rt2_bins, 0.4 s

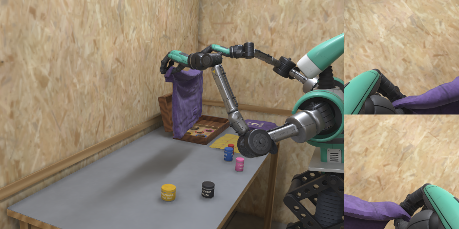R 620 -11 479, 69 12 -71, 70 12 70, 0, tips 18 46 121, 20 63 127, 4 60 126, -12 53 122, -28 54 109. L 619 369 479, 69 -13 -71, -70 12 -71, 0, tips 15 -39 125, 22 -49 125, 6 -48 126, -12 -47 122, -28 -49 109. Base. Camera -42 1619 690, 44 -86 -26, -89 -46 2

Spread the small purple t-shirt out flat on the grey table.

0 126 124 128 128 128 128 255 128 128 128 128 128 128 128 128 128 128 128 128 128 128 128 126 124 128 128 128 128 255 128 128 128 128 128 128 128 128 128 128 128 128 128 128 128 130 130 128
